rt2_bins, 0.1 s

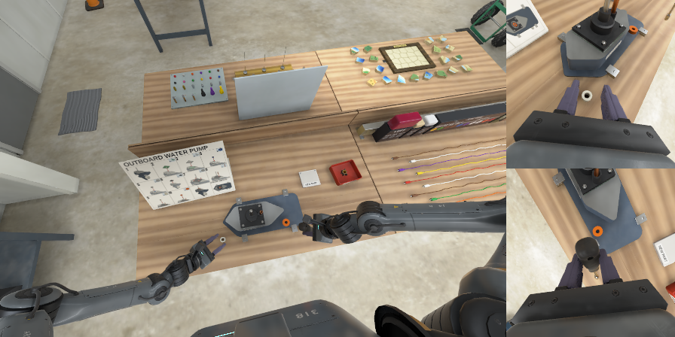R 213 -234 188, 11 28 -95, 94 -33 1, 33. L 237 141 74, 37 -67 -64, -87 -48 0, 42. Base. Head -12 69. Camera 215 -11 965, 35 -7 -93, -20 -98 0

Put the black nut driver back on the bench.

0 121 116 116 108 134 135 255 127 130 124 128 129 127 142 128 128 128 128 128
